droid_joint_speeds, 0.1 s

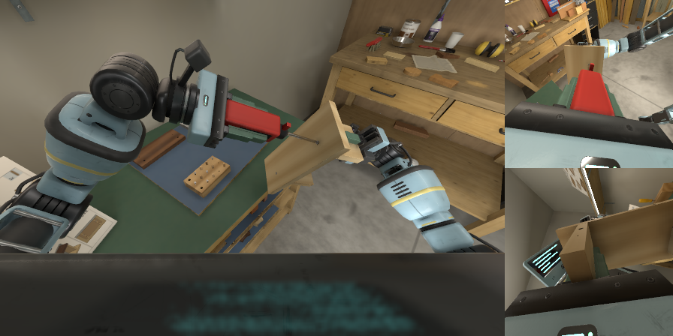R joints 37 34 -22 82 -26 84 -7, 438 -195 286, -16 89 42, 18 44 -88, 18. L joints 64 27 -38 124 81 -68 -30, 381 -14 366, 15 -89 -43, -91 5 -41, 42. Torso joints 514. Base. Head 0 50. Camera 95 0 584, 64 0 -77, 0 -100 0

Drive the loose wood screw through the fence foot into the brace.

[0.00, 0.00, 0.00, 0.00, 0.00, 0.00, 0.00, 1.00, 0.00, -0.02, -0.02, -0.02, -0.02, 0.01, -0.01, 0.71, 0.000, 0.000, 0.000, 0.00, 0.00, 0.00]
